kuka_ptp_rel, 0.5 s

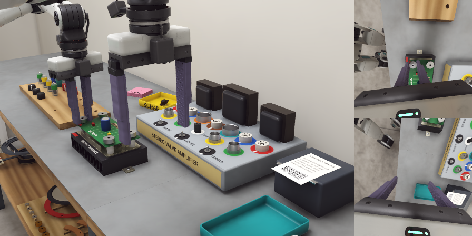R joints 125 29 -117 76 -59 90 -76, 528 -200 1017, 0 0 -100, 90 43 0, 108. L joints 112 48 -106 122 103 -83 15, 372 179 905, 0 0 -100, 83 56 0, 25. Torso joints 290. Camera 467 -850 1288, 14 92 -36, 99 -16 -3

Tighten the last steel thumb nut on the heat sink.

R: PTP_REL {A1 0.02, A2 -0.03, A3 0.02, A4 -0.08, A5 0.03, A6 0.07, A7 -0.04}
L: PTP_REL {A1 -1.48, A2 0.25, A3 1.68, A4 -0.21, A5 -0.35, A6 -1.09, A7 -37.88}
L: GRIP(0.0)
